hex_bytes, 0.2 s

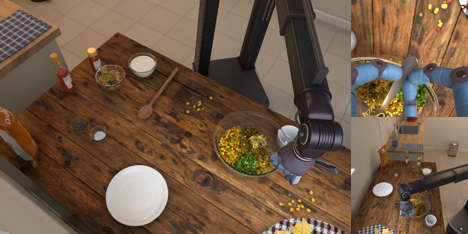R 335 786 334, 3 99 10, -82 8 -57, 6, tips 0 -19 133, 6 4 132, -6 4 132. Camera 916, 1 83 55, 100 -1 0

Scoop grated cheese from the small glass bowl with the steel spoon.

7E27F57D381B9CB7D8FFF800800800800800800800800800
